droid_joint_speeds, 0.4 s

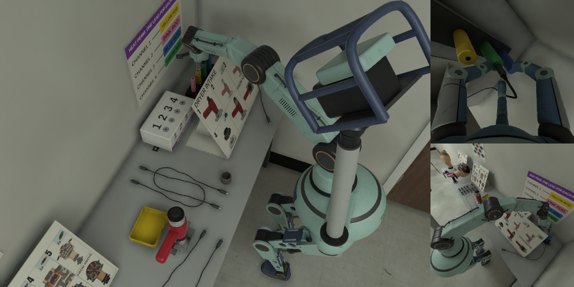R joints 22 49 51 -29 57 76, 615 -373 127, 7 -52 -85, 9 -84 53, 40, tips 0 -28 147, 25 14 147, -24 13 146. Torso joints 200. Base. Camera 53 814 1276, 23 -54 -81, -92 -39 0

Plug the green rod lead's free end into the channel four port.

[-0.03, -0.08, 0.06, -0.01, 0.02, 0.02, 0.72, 0.000, 0.000, 0.000, 0.000, 0.000, 0.000, 0.000, 0.000, 0.000, 0.000, 0.000, 0.000, 0.000]
